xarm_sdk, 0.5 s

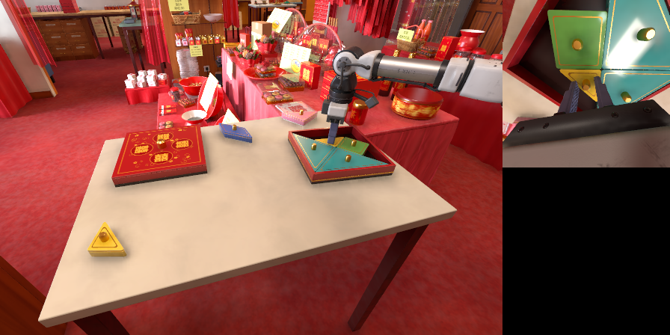R 831 55 48, 0 0 -100, -87 49 0, 30. Base. Camera 200 389 441, 79 -10 -61, -13 -99 -1
arm.set_servo_cartesian([831.2, 54.9, 48.3, 179.7, 0.0, -119.6])
arm.set_gripper_position(231)
base.move(0.0, 0.0, 0.0)

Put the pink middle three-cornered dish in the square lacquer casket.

arm.set_servo_cartesian([831.0, 54.8, 90.5, 179.7, -0.1, -119.5])
